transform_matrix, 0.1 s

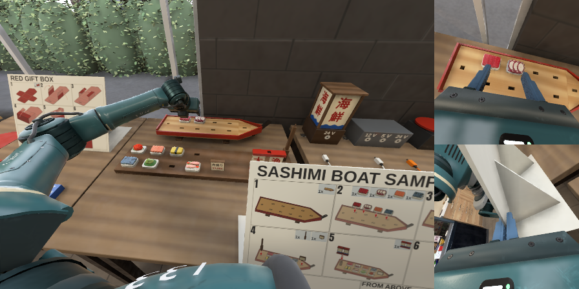R 337 -363 907, -47 77 -44, 83 21 -51, 3. L 656 350 883, 69 17 -71, 25 -97 0, 66. Base. Head 20 40. Camera 110 29 1219, 73 26 -64, 34 -94 0
right matrix: 0.301 0.833 -0.465 0.337 0.604 0.211 0.768 -0.363 0.738 -0.512 -0.439 0.907; gripper: 0.003
left matrix: 0.683 0.247 0.688 0.656 0.177 -0.969 0.172 0.350 0.709 0.005 -0.705 0.883; gripper: 0.066
base: 0.000 0.000 0.000
head: 0.346 0.691

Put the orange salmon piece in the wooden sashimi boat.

right matrix: 0.303 0.831 -0.467 0.337 0.598 0.216 0.772 -0.363 0.742 -0.514 -0.432 0.907; gripper: 0.000
left matrix: 0.677 0.246 0.694 0.609 0.175 -0.969 0.174 0.369 0.715 0.004 -0.699 0.876
head: 0.345 0.690
